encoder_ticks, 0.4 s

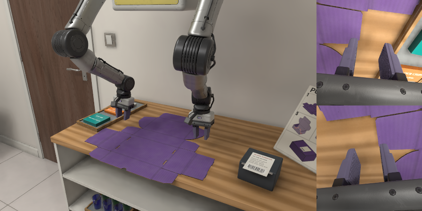R joints -49 2 -9 105 -11 -61 14, 10 -205 68, -7 -9 -99, -1 100 -9, 35. L joints -49 2 -9 105 -11 -61 13, 8 208 68, -7 8 -99, 0 100 8, 37. Torso joints 728. Base. Camera -866 -491 581, 80 46 -38, 49 -87 -1
1488,2072,1944,3239,1919,1355,2202,35,1485,2073,1950,3239,1925,1360,2202,37,728,0,0,2048

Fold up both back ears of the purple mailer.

1531,2062,1952,3081,1877,1511,2239,0,1529,2060,1958,3080,1882,1513,2238,0,729,0,0,2048
